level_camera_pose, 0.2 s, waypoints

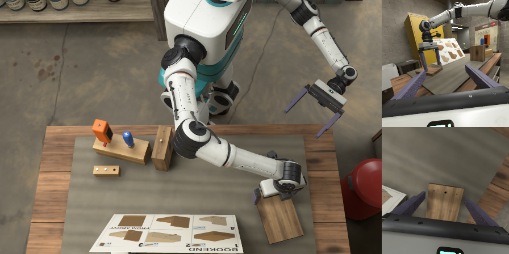R 240 1341 318, 0 100 0, 97 0 25, 128. L 353 1291 569, -70 0 -71, -71 0 70, 128. Base. Camera 1401, -3 92 40, 100 3 0
R560835330500600500597500525128 L588823392430500429429500570128 B500500500

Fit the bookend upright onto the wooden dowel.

R560835330500600500597500525127
